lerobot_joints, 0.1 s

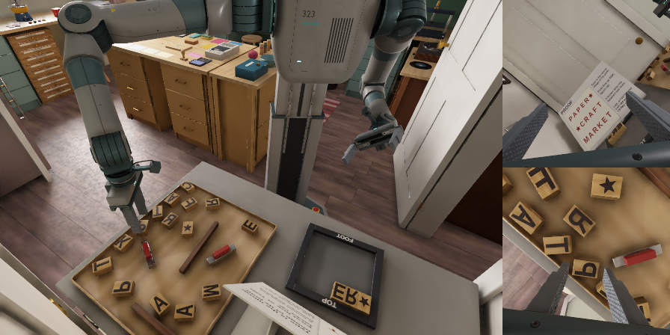R joints 89 73 -122 99 -97 57 -65, 488 -538 896, 0 0 -100, 100 6 0, 56. L joints -42 14 -4 137 112 -21 36, 360 127 1059, 83 -54 15, -32 -67 -67, 128. Torso joints 848. Base. Camera 968 -223 1530, -75 1 -66, 0 100 2
{"right_j1.pos": 88.8, "right_j2.pos": 72.7, "right_j3.pos": -122.4, "right_j4.pos": 99.1, "right_j5.pos": -96.9, "right_j6.pos": 56.9, "right_j7.pos": -64.9, "right_grip.pos": 44, "left_j1.pos": -42.1, "left_j2.pos": 13.7, "left_j3.pos": -3.8, "left_j4.pos": 137.1, "left_j5.pos": 111.5, "left_j6.pos": -21.2, "left_j7.pos": 35.6, "left_grip.pos": 100, "t1.pos": 847.8, "forward.pos": 0.0, "left.pos": 0.0, "turn_left.pos": 0.0}

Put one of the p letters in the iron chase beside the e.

{"right_j1.pos": 86.6, "right_j2.pos": 71.6, "right_j3.pos": -122.6, "right_j4.pos": 97.0, "right_j5.pos": -96.1, "right_j6.pos": 54.6, "right_j7.pos": -65.9, "right_grip.pos": 44, "left_j1.pos": -42.1, "left_j2.pos": 13.8, "left_j3.pos": -3.9, "left_j4.pos": 137.2, "left_j5.pos": 111.4, "left_j6.pos": -21.0, "left_j7.pos": 35.8, "left_grip.pos": 100, "t1.pos": 847.8, "forward.pos": 0.0, "left.pos": 0.0, "turn_left.pos": 0.0}
